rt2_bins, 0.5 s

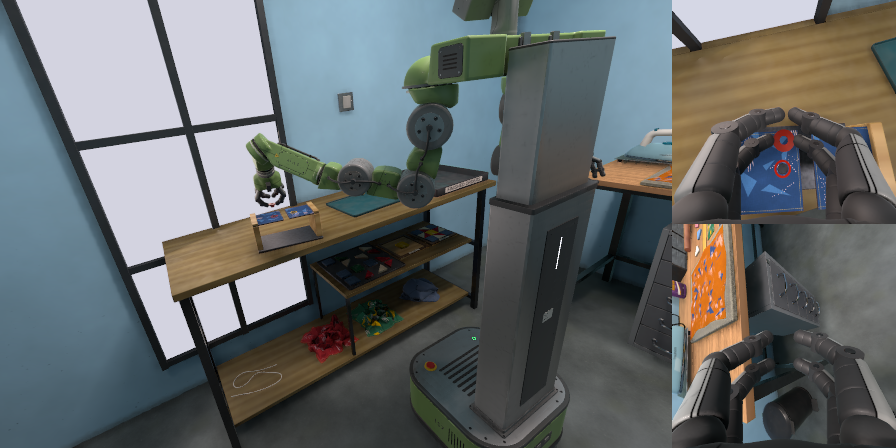R 54 -691 853, -52 -46 -72, 8 81 -58, 22, tips 18 -19 147, 18 19 146, -18 19 146, -18 -19 146. L 571 511 951, 55 -15 -82, -26 -96 -1, 3, tips 18 11 143, 18 -7 142, -18 -18 146, -18 19 145. Base. Camera -543 818 1290, 82 -42 -38, -49 -86 -11

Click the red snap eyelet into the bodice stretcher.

0 128 128 128 128 128 128 210 128 128 128 128 128 128 128 128 128 128 128 128 100 136 116 128 128 128 251 128 128 128 128 128 128 128 128 128 128 128 128 128 128 128
